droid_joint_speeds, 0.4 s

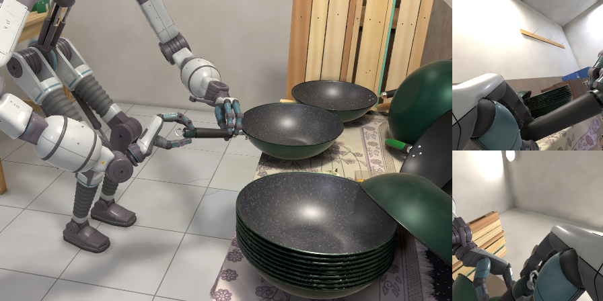R joints 49 57 -71 96 36 63 -11, 551 -158 678, 70 69 -18, -7 32 95, 26, tips 21 26 153, 30 75 155, 6 70 155. L joints 40 30 -43 100 -46 5 88, 656 -54 650, 42 -67 -61, -58 32 -75, 23, tips 21 -36 153, 29 -78 154, 6 -79 154. Torso joints 372. Base. Camera 1251 -1411 1347, -36 81 -46, 91 42 2

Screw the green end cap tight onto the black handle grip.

[-0.16, -0.06, 0.05, 0.09, 0.55, 0.02, 0.27, 0.91, 0.000, 0.000, 0.000, 0.000, 0.000, 0.000, 0.000, 0.000, 0.000, 0.00, 0.00, 0.00, 0.00, 0.00, 0.00, 0.00, 0.93, 0.000, 0.000, 0.000, 0.000, 0.000, 0.000, 0.000, 0.000, 0.000, 0.002, 0.000, 0.000, 0.000]
